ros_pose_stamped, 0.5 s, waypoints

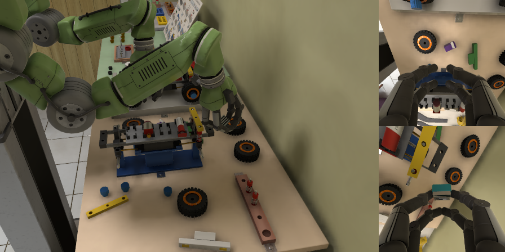R 496 -145 184, 32 10 -94, 81 49 33, 29, tips 18 -22 146, 18 23 146, -18 5 141, -18 -6 141. L 300 81 161, 1 -18 -98, 100 0 1, 16, tips 18 16 146, 18 -16 146, -18 -16 147, -18 16 147. Base. Camera 281 -809 670, 14 80 -58, 99 -17 0
right_pose: {position: {x: 0.4960, y: -0.1449, z: 0.1835}, orientation: {x: 0.489, y: 0.856, z: 0.127, w: 0.114}}
right_gripper: {position: 0.0290}
right_thumb: {thumb_x: 0.0185, thumb_y: -0.0219, thumb_z: 0.1462}
right_index: {index_x: 0.0184, index_y: 0.0230, index_z: 0.1463}
right_middle: {middle_x: -0.0184, middle_y: 0.0049, middle_z: 0.1413}
right_ring: {ring_x: -0.0184, ring_y: -0.0057, ring_z: 0.1410}
left_pose: {position: {x: 0.3000, y: 0.0814, z: 0.1612}, orientation: {x: 0.704, y: 0.705, z: -0.061, w: 0.065}}
left_gripper: {position: 0.0161}
left_thumb: {thumb_x: 0.0185, thumb_y: 0.0161, thumb_z: 0.1464}
left_index: {index_x: 0.0184, index_y: -0.0159, index_z: 0.1465}
left_middle: {middle_x: -0.0184, middle_y: -0.0156, middle_z: 0.1469}
left_ring: {ring_x: -0.0184, ring_y: 0.0159, ring_z: 0.1466}
base: {forward: 0.0000, left: 0.0000, turn_left: 0.000}

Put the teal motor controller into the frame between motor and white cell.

right_pose: {position: {x: 0.4663, y: -0.1296, z: 0.2018}, orientation: {x: 0.140, y: 0.952, z: 0.054, w: 0.265}}
right_gripper: {position: 0.0145}
right_thumb: {thumb_x: 0.0185, thumb_y: 0.0022, thumb_z: 0.1364}
right_index: {index_x: 0.0184, index_y: -0.0110, index_z: 0.1304}
right_middle: {middle_x: -0.0184, middle_y: -0.0102, middle_z: 0.1333}
right_ring: {ring_x: -0.0184, ring_y: 0.0092, ring_z: 0.1332}
left_pose: {position: {x: 0.2997, y: 0.0811, z: 0.1611}, orientation: {x: 0.704, y: 0.705, z: -0.060, w: 0.065}}
left_gripper: {position: 0.0154}
left_thumb: {thumb_x: 0.0185, thumb_y: 0.0155, thumb_z: 0.1463}
left_index: {index_x: 0.0184, index_y: -0.0160, index_z: 0.1464}
left_middle: {middle_x: -0.0184, middle_y: -0.0158, middle_z: 0.1469}
left_ring: {ring_x: -0.0184, ring_y: 0.0164, ring_z: 0.1468}
base: {forward: -0.0003, left: -0.0005, turn_left: 0.000}
